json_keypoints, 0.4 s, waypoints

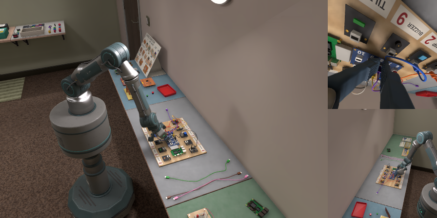R 320 -458 34, 52 3 -85, 14 98 12, 8. Base. Camera -439 -1294 1063, 54 60 -58, 73 -68 -3
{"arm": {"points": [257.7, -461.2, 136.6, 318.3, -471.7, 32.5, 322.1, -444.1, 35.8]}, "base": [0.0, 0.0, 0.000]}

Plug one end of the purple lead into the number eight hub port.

{"arm": {"points": [260.5, -461.5, 127.8, 319.7, -470.5, 23.2, 323.2, -446.8, 25.8]}, "base": [-0.1, -0.1, 0.000]}
